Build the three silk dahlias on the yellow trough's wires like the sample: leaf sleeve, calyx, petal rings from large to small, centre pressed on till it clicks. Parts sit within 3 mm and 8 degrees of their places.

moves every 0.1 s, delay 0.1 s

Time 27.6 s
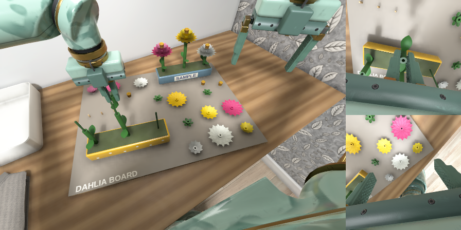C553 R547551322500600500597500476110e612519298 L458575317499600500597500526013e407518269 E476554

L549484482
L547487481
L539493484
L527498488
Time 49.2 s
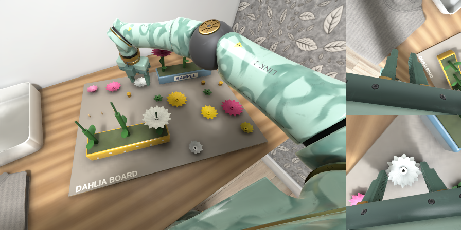C553 R460606370504598517596501472063e516539319 L392551253501600500548499587022e366522191 E476554

R501490496501499500500
R503480493
R506472481500498500500
R510469468499496500500
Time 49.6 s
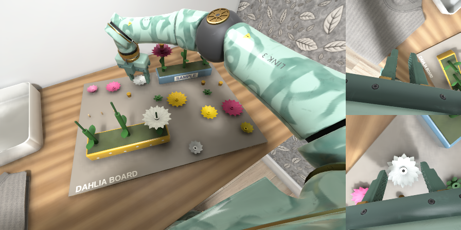C553 R461599366504598518597501474063e522532322 L392551253501600500548499587022e366522191 E476554

R513468461499495500500
R514468458499495500500
R515469457500494500500
R515471456499493499500
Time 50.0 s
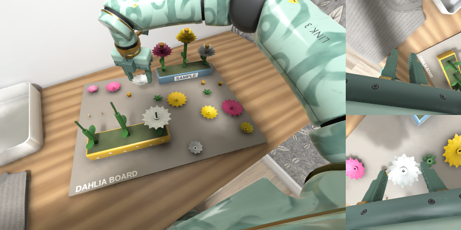C553 R467586349502598519598502482063e537519325 L392551253501600500548499587022e366522191 E476554

R516473455499493499500
R517475455499494500500
R518479454499494500500
R519483452499494499500e517489498
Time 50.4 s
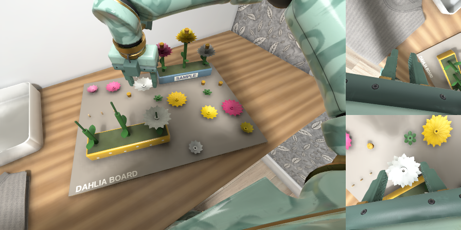C553 R474575330500598518600501492063e546510323 L392551253501600500548499587022e366522191 E476554

R520488451499495499500
R520493453499495499500
R517499463
R512504474499498500500
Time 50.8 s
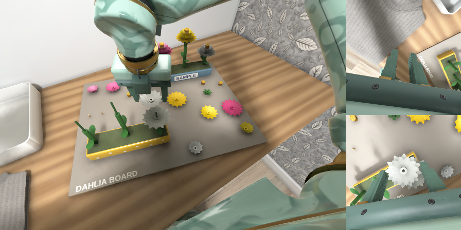C553 R483572309500598518600501499063e551507323 L392551253501600500548499587022e366522191 E476554

R506504487
R502502496
hold
hold
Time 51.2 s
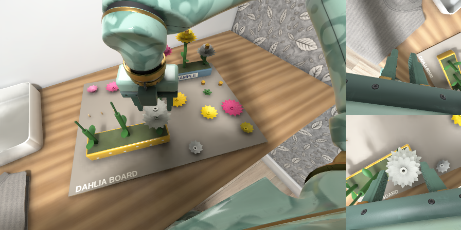C553 R484573307499598518600501500063e552507323 L392551253501600500548499587022e366522191 E476554

R500501499
R500503499
R501506500
R501508500500499500500
R500513499
